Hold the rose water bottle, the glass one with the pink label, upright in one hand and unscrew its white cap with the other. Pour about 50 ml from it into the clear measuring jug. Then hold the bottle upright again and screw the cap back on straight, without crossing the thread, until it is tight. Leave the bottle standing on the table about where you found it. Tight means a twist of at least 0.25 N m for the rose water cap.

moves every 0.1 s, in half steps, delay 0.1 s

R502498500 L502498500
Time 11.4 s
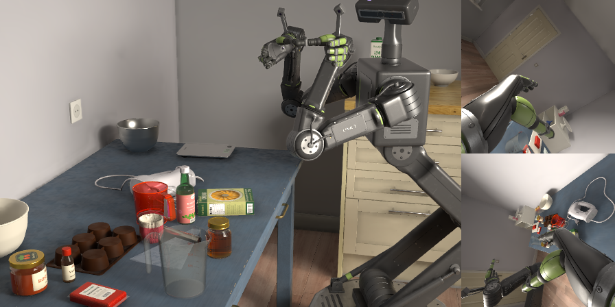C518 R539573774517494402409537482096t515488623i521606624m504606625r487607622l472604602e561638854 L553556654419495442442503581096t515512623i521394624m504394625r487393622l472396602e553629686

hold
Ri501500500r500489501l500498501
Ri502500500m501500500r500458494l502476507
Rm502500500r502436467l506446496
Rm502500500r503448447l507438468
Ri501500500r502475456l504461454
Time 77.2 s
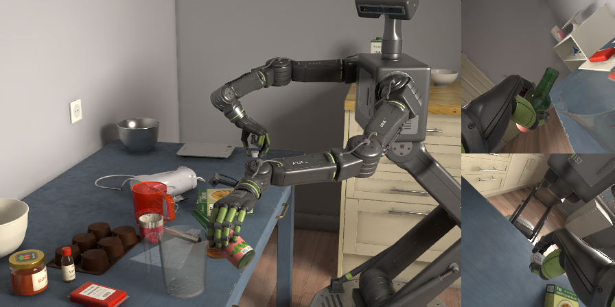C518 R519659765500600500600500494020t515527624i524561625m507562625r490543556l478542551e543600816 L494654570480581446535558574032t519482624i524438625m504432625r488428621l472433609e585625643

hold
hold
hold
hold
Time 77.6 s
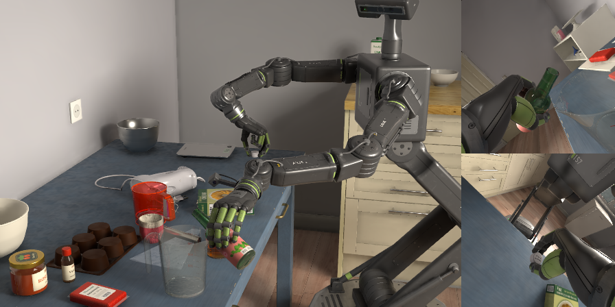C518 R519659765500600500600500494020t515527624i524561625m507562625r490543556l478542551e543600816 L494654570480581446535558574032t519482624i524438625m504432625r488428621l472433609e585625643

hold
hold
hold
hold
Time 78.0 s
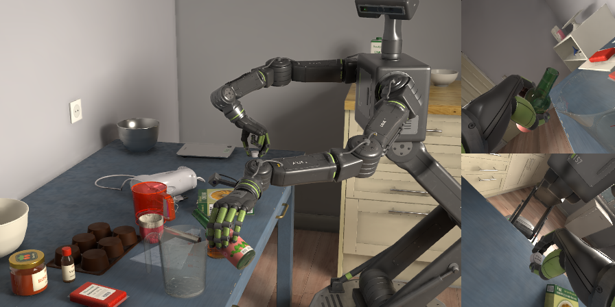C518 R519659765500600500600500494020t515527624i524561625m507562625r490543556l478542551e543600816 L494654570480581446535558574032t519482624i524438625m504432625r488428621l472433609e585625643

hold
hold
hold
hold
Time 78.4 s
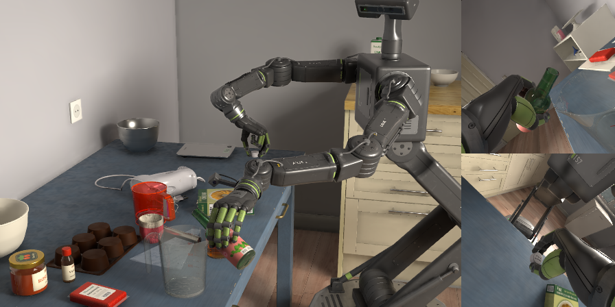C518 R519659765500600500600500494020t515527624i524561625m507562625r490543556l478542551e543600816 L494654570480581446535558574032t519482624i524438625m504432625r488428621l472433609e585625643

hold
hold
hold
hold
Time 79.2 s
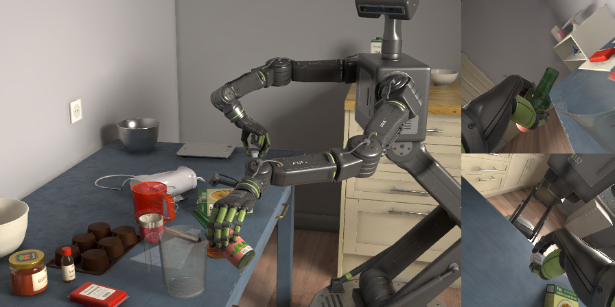C518 R519659765500600500600500494020t515527624i524561625m507562625r490543556l478542551e543600816 L494654570480581446535558574032t519482624i524438625m504432625r488428621l472433609e585625643

hold
hold
hold
hold
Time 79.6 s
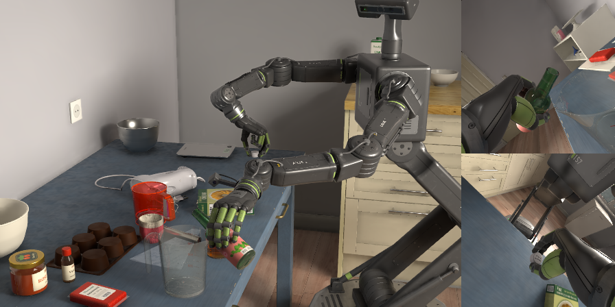C518 R519659765500600500600500494020t515527624i524561625m507562625r490543556l478542551e543600816 L494654570480581446535558574032t519482624i524438625m504432625r488428621l472433609e585625643

hold
hold
hold
hold
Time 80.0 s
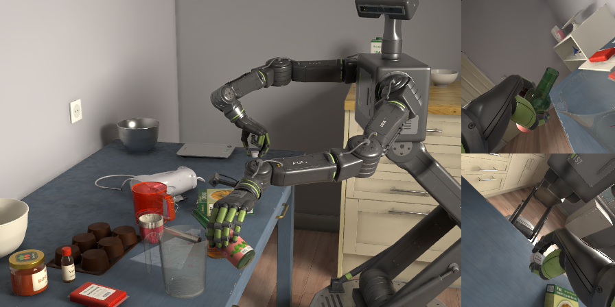C518 R519659765500600500600500494020t515527624i524561625m507562625r490543556l478542551e543600816 L494654570480581446535558574032t519482624i524438625m504432625r488428621l472433609e585625643

hold
hold
hold
hold
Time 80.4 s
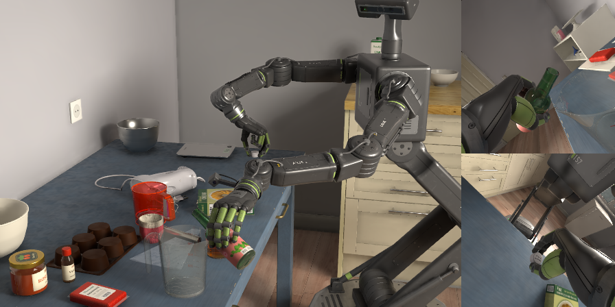C518 R519659765500600500600500494020t515527624i524561625m507562625r490543556l478542551e543600816 L494654570480581446535558574032t519482624i524438625m504432625r488428621l472433609e585625643

hold
hold
hold
hold
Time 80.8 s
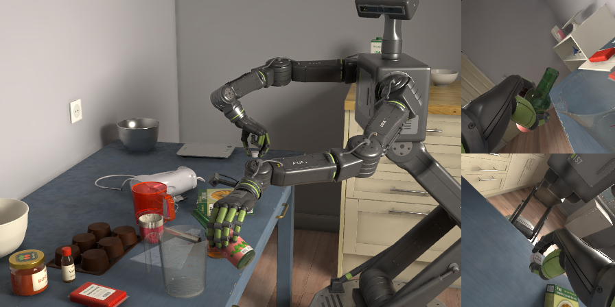C518 R519659765500600500600500494020t515527624i524561625m507562625r490543556l478542551e543600816 L494654570480581446535558574032t519482624i524438625m504432625r488428621l472433609e585625643

hold
hold
hold
hold
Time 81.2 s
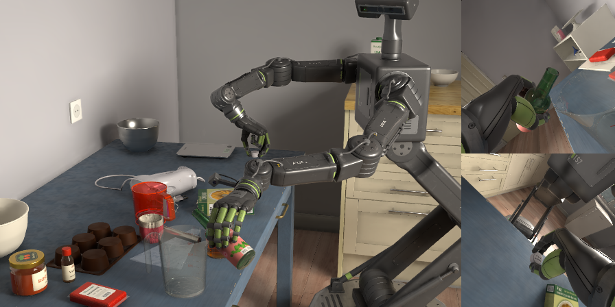C518 R519659765500600500600500494020t515527624i524561625m507562625r490543556l478542551e543600816 L494654570480581446535558574032t519482624i524438625m504432625r488428621l472433609e585625643

hold
hold
hold
hold
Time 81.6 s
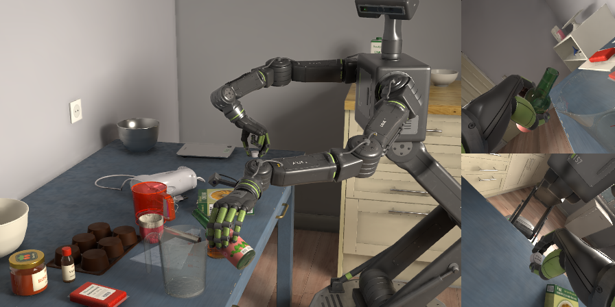C518 R519659765500600500600500494020t515527624i524561625m507562625r490543556l478542551e543600816 L494654570480581446535558574032t519482624i524438625m504432625r488428621l472433609e585625643

hold
hold
hold
hold
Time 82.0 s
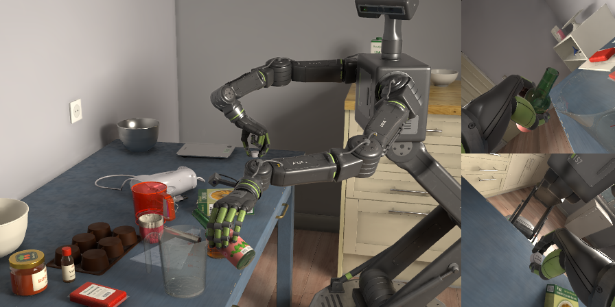C518 R519659765500600500600500494020t515527624i524561625m507562625r490543556l478542551e543600816 L494654570480581446535558574032t519482624i524438625m504432625r488428621l472433609e585625643

hold
hold
hold
hold
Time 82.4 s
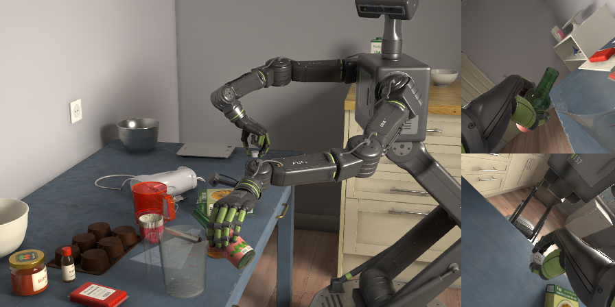C518 R519659765500600500600500494020t515527624i524561625m507562625r490543556l478542551e543600816 L494654570480581446535558574032t519482624i524438625m504432625r488428621l472433609e585625643

hold
hold
Ri499490497m499489495
hold
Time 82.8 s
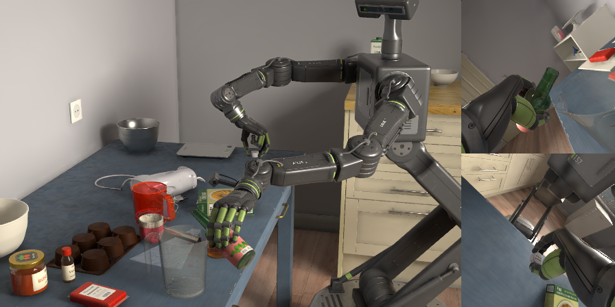C518 R519659765500600500600500494020t515527624i524561625m507562625r490543556l478542551e543600816 L494654570480581446535558574032t519482624i524438625m504432625r488428621l472433609e585625643

hold
hold
hold
hold
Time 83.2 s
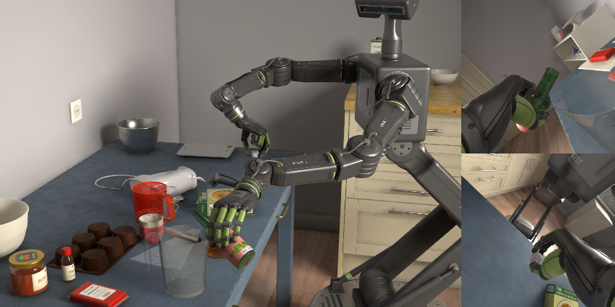C518 R519659765500600500600500494019t515528624i525561625m506562625r490543556l478542551e543600816 L494654570480581446535558574032t519482624i524438625m504432625r488428621l472433609e585625643

hold
hold
hold
hold
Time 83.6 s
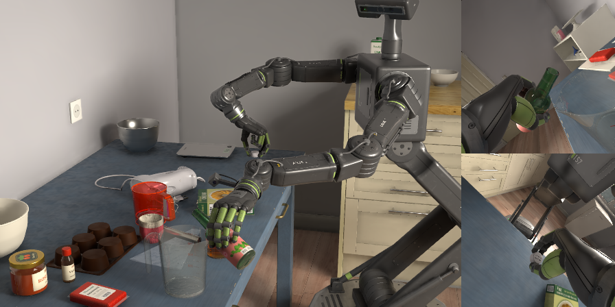C518 R519659765500600500600500494019t515528624i525561625m506562625r490543556l478542551e543600816 L494654570480581446535558574032t519482624i524438625m504432625r488428621l472433609e585625643

hold
hold
hold
hold
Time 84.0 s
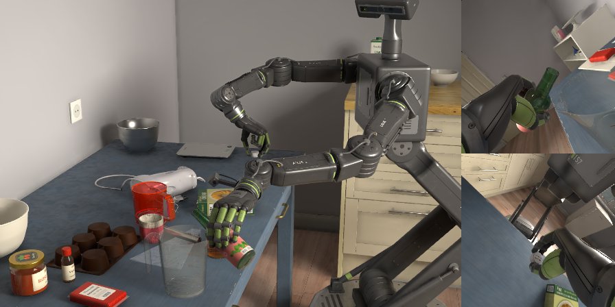C518 R519659765500600500600500494019t515528624i525561625m506562625r490543556l478542551e543600816 L494654570480581446535558574032t519482624i524438625m504432625r488428621l472433609e585625643

hold
hold
hold
hold
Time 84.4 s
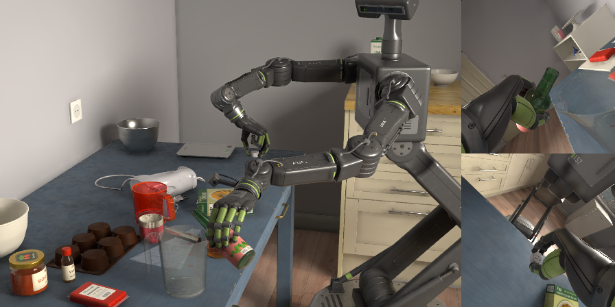C518 R519659765500600500600500494019t515528624i525561625m506562625r490543556l478542551e543600816 L494654570480581446535558574032t519482624i524438625m504432625r488428621l472433609e585625643

Rt502521494i497489496
hold
R502494502 L504488504
R502482502e500486492 L504478504e498484502
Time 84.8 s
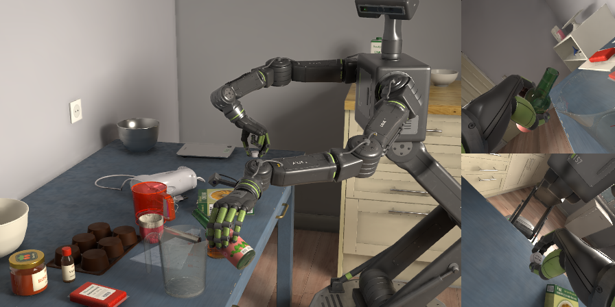C518 R519659765500600500600500494020t515527624i524561625m506562625r490543556l478542551e543600816 L494654570480581446535558574032t519482624i524438625m504432625r488428621l472433609e585625643

R504468502e500470492 L504462504e496468502
R504454502e500460494 L504448504e496458502
R504448504e500460494 L504442504500500500500e496456502
R502450504e500458492 L504444502e496456502
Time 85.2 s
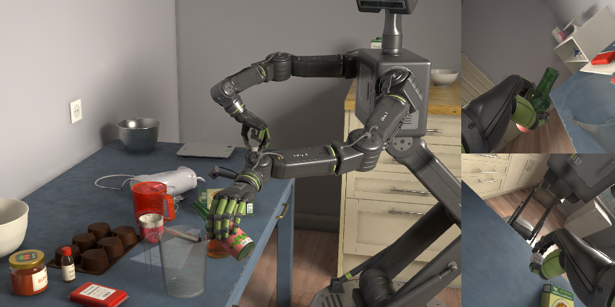C518 R519653764500600500600500494020t515527624i524561625m506562625r490543556l478542551e543595816 L494648571480581446535558574032t519482624i524438625m504432625r488428621l472433609e585619642

R502456502e500460492 L504450502e496458502
R502462502e500466492 L504458504e496462504
R504460502e500464492 L504454504e496460504
R504458502e500462492 L502454504e494458504
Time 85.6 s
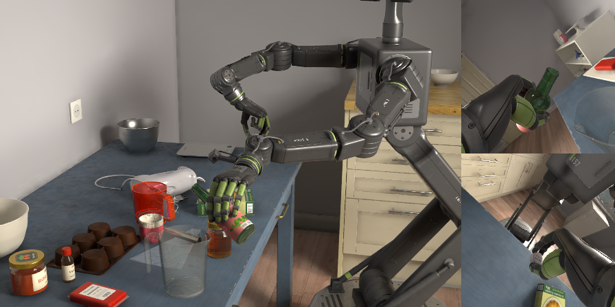C518 R519644764500600500600500494020t515527624i524561625m506562625r490543556l478542551e543586817 L494638570480581446535558574032t519482624i524438625m504432625r488428621l472433609e585610642

R504460504e500464492 L504454504e494462504
R504462504t501522494m500490496e500464492 L504456504e496462504
R502462502e500466492 L504458504e496462504
R502462502e500466490 L504458504e494464504
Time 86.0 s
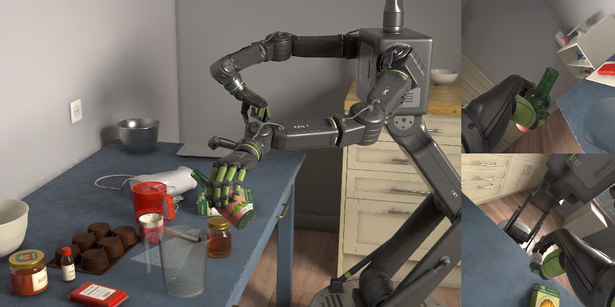C518 R519635765500600500600500494020t515527625i524561625m506562625r490543556l478542551e543577817 L494630571480581446535558574032t519482624i524438625m504432625r488428621l472433609e585602642

R504470502e500470490 L504464504e494466506
R504482502e500480490 L504478504e494474506
Le492490508
hold
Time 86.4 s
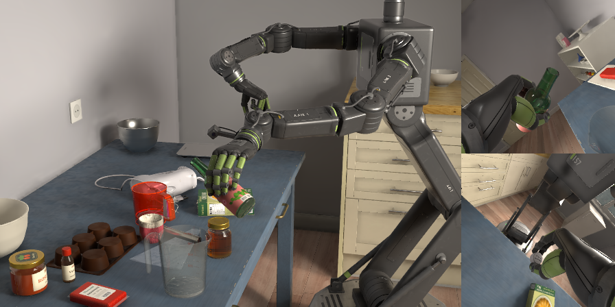C518 R519629764500600500600500494020t515527625i524561625m506562625r490543556l478542551e543570816 L494624570480581446535558574032t519482624i524438625m504432625r488428621l472433609e585595642

hold
hold
R504496504
L504490504
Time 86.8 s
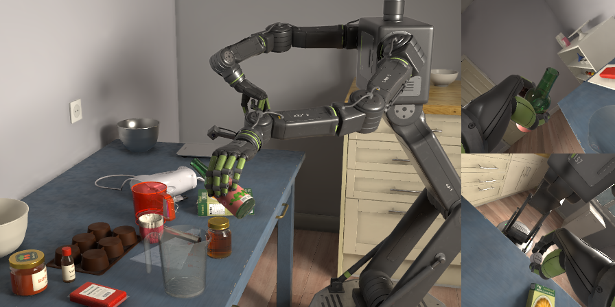C518 R519630764500600500600500494020t515527625i524561625m506562625r490543556l478542551e543570816 L494624570480581446535558574032t519482624i524438625m504432625r488428621l472433609e585595642

hold
hold
L502490504502502502500
L502486506506502508500
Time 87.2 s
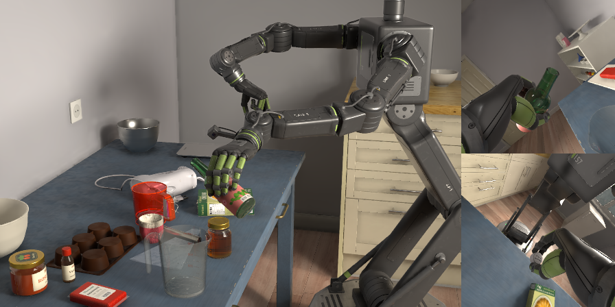C518 R519629764500600500600500494020t515527625i524561625m506562625r490543556l478542551e543570817 L494624570480581446535558574032t519482624i524438625m504432625r488428621l472433609e585595642

L500482510513502515500
L497482518519502519500
L500492542523504521500
L505504568527508521500
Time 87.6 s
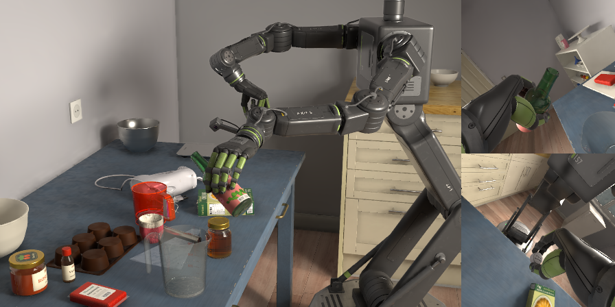C518 R519629764500600500600500494020t515527625i524561625m506562625r490543556l478542551e543570817 L492622572471584454530554578032t519482624i524438625m504432625r488428621l472433609e587595641

L508512586527510517500
L511516595525510513500e543508484
L511520601523510513500e539506486
L511520601523512513500e535506490
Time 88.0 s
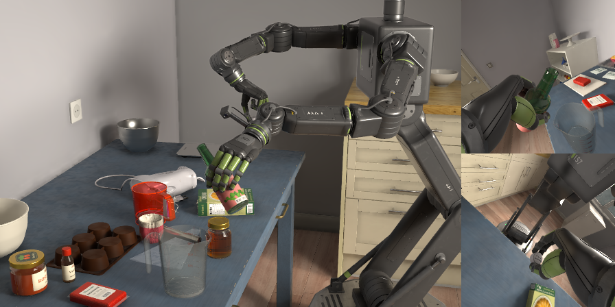C518 R519629764500600500600500494020t515527625i524561625m506562625r490543556l478542551e543570817 L493626590456586473529542586032t519482624i524438625m504432626r488428621l472433609e598597637

L511520603523512513500e530508494
L511518603523510513500e526510495
L509518605523510513500e522514499
L509516603521512513500e518518503
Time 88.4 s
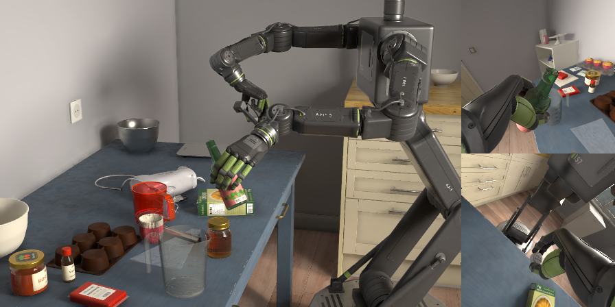C518 R519630764500600500600500494020t515527625i524561625m506562625r490543556l478542551e543570816 L494631612446584491532530590032t519482624i524438625m504432626r488428621l472433609e606599635

L509514605521512515500e516518505
L511514605519512515500e514520507
L511512603519512515500e512524509
L511514603519512513500e507530512
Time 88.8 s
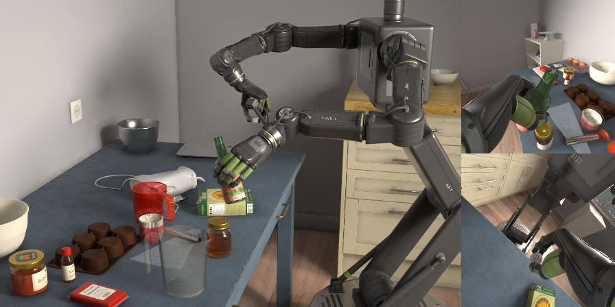C518 R519629764500600500600500494020t515527625i524561625m506562625r490543556l478542551e543570816 L495636635437577509537520591032t519482624i524438625m504432626r488428621l472433609e610603636

L509514605517512513500e505536518
L509510605515514515500e505540522
L511510605515514513500e505542524
L513510603515512513500e503544528
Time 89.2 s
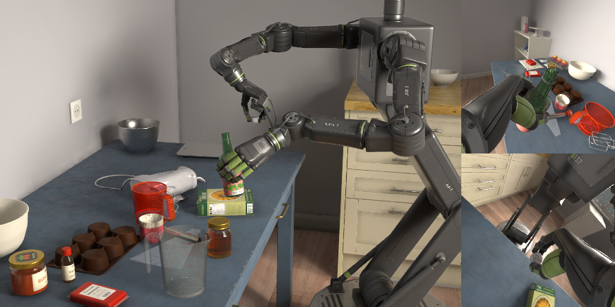C518 R519629764500600500600500494020t515527625i524561625m506562625r490543556l478542551e543570816 L496639658430567525543512589032t519481624i524438625m504432626r488428621l472433609e612611640

L513508603513512513500e500544532
L515510605511514511500e500546536
L517510605508514506500e498544538
L521510605506514504500e496540538
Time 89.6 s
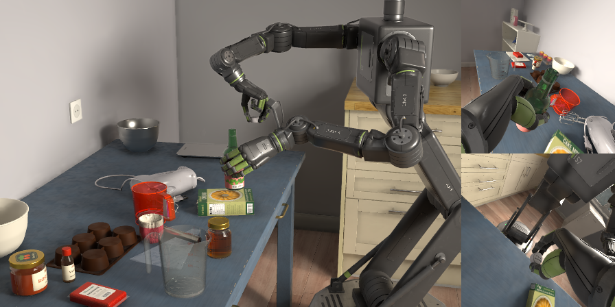C518 R519629764500600500600500494020t515527625i524561625m506562625r490543556l478542551e543570816 L498642681427557538551508586032t518481624i524438625m504432626r488428621l472433609e612621647

L523510603504514502500e494536538
L523510601502514502500e492534540
L525508601500514500500e490532542
L525510603500514500500e488532543
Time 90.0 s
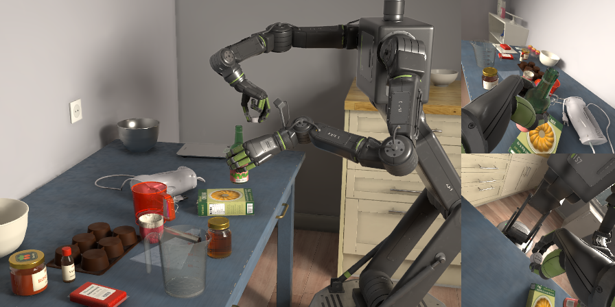C518 R519629765500600500600500494020t515527625i524561625m506562625r490543556l478542551e543570816 L503645704430554547559506581032t518481624i524438625m504432626r488428621l472433609e612630656

L525510603500516500500e488530545
L525512601500516500500e490530550
R502500500 L525518599500514500500e491528552
R504502498 L525526599498514500500t503455483r500506499l500502500e491528554
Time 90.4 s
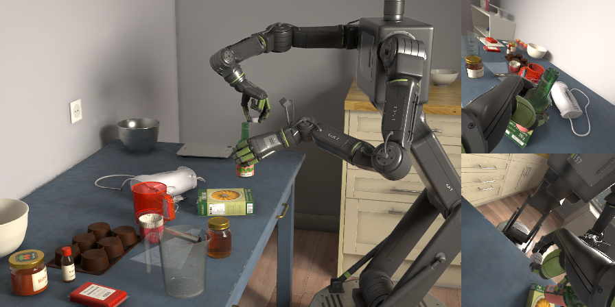C518 R519629765500600500600500494020t515527625i524561625m506562625r490543556l478542551e543570816 L508648726436554554567506573032t518481624i524438625m504432626r488428621l472433609e610637666

R504504498 L523530597500514500500e493526556
R502504498 L523534593500512498500e497522556
R502504498 L522536585500512498500e497518552
R502504500 L520534577500512500500e498516546
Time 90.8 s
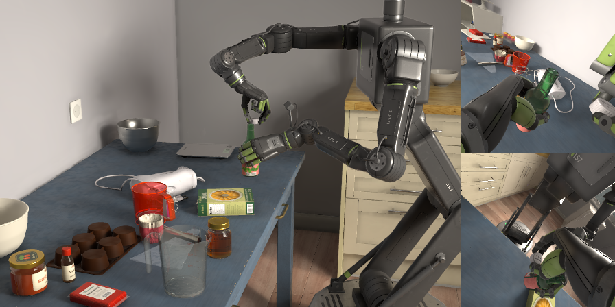C518 R519631764500600500600500494020t515527625i524561625m506562625r490543556l478542551e543571815 L513656747441554560574506567031t519481624i524438625m504432626r488428622l472432609e609643678

R502504498 L517530563500510500500e498512538
R502504498 L514522549500506500500e496508532
R504502498 L510512533500504500500e497504522
R504502498 L507506520e497502512
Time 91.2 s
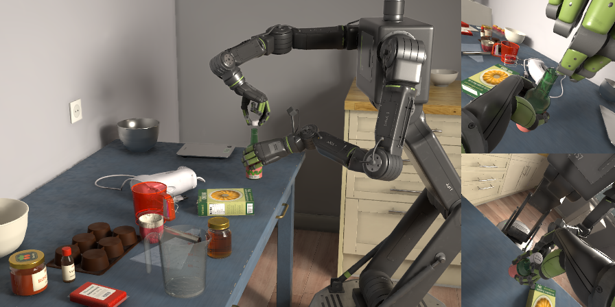C518 R519632763500600500600500494020t515527625i524561625m506562625r490543556l478542551e543572814 L516663762446554564579506561031t519481624i524438625m504432626r488428622l472433609e610645687

Rt500522493m500490496
hold
Lt504455483l501503500
hold
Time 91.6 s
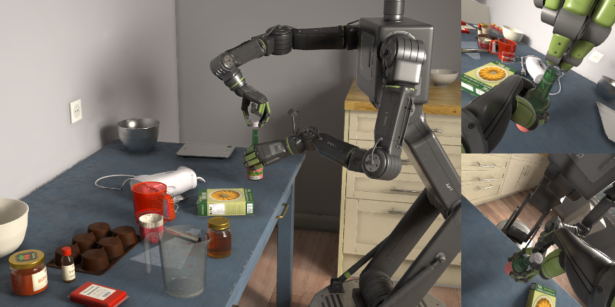C518 R519633763500600500600500494020t513527625i524561625m506563625r490543556l478542551e543572814 L517665765446554565579506560031t519481624i524438625m504432626r488428622l472433609e610646689

Rt503522493
hold
hold
hold
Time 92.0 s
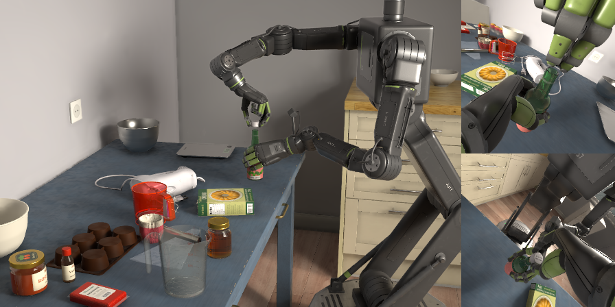C518 R519633763500600500600500494020t513528625i524561625m506563626r490543556l478542551e543572814 L517665764446554565579506560031t519481624i524438625m504432626r488428622l472433609e610646689

R502498500 L502498500
R502498498 L502498498
Rt504522493
L502496498498500500500
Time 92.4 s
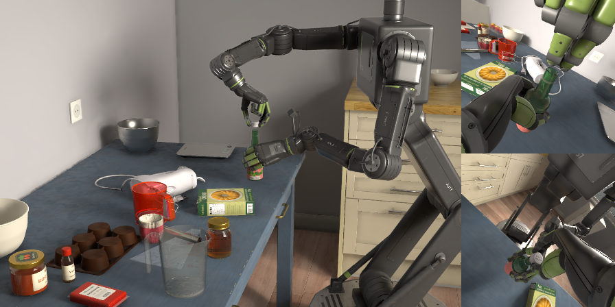C518 R519633763500600500600500494020t513528625i524561625m506563626r490543556l478542551e543572813 L517665764446554565579506560031t519481624i524438625m504432626r488428622l472433609e610646689

L502496500
hold
hold
hold
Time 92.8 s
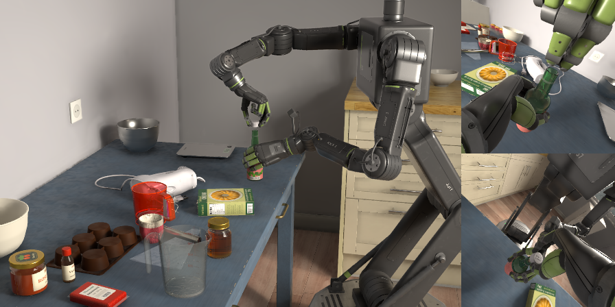C518 R519633762500600500600500494020t514528625i524561625m506563626r490543556l478542551e543572813 L517665764446554564579507560031t519481624i524438625m504432626r488428622l472433609e610646689

hold
hold
hold
hold
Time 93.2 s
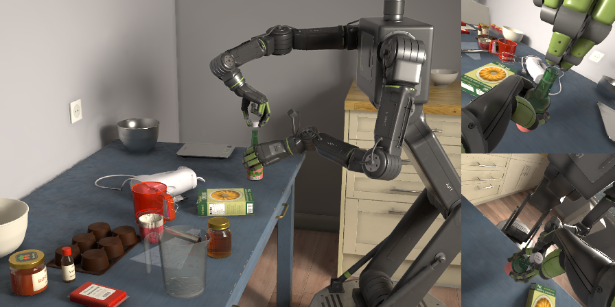C518 R519633762500600500600500494020t514528625i524561625m506563626r490543556l478542551e543572813 L517665764446554564579507560031t519481624i524438625m504432626r488428622l472433609e610646689

hold
Lt502455483l502503499
hold
hold
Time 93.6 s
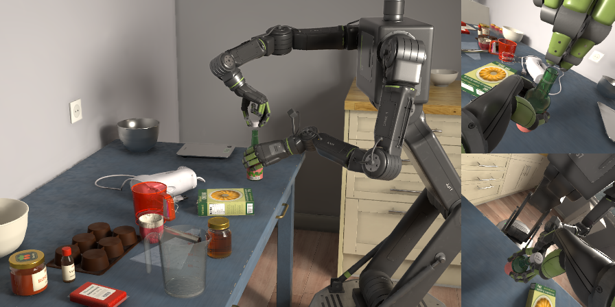C518 R519633762500600500600500494020t514528625i524561625m506563626r490543556l478542551e543572813 L517665764446554564579507560031t519481624i524438625m504432626r488428622l472433609e610646689

Ll501502500
Rt504522493
hold
hold
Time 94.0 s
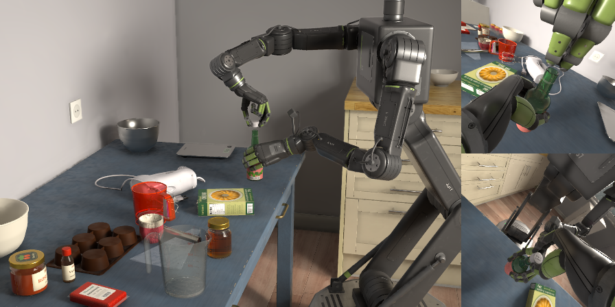C518 R519633763500600500600500494020t514528625i524561625m506563626r490543556l478542551e543572813 L517665764446554564579507560031t519481624i524438625m504432626r488428622l473433609e610646689

hold
Rt502519495i498490497m500491496
Rt502515496i498492497m500492497
hold
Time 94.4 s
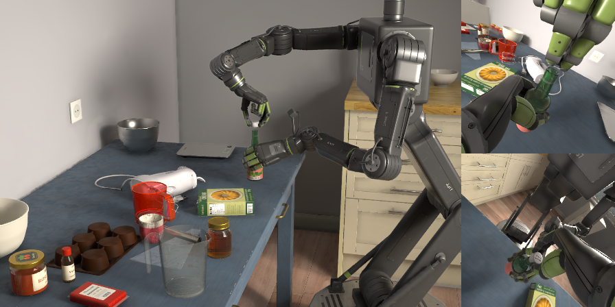C518 R519633763500600500600500494020t515528625i524561625m506563625r490543556l478542551e543572813 L517665764446554564579507560031t519481624i524438625m504432626r488428622l473433609e610646689

Rm499493497
hold
hold
hold
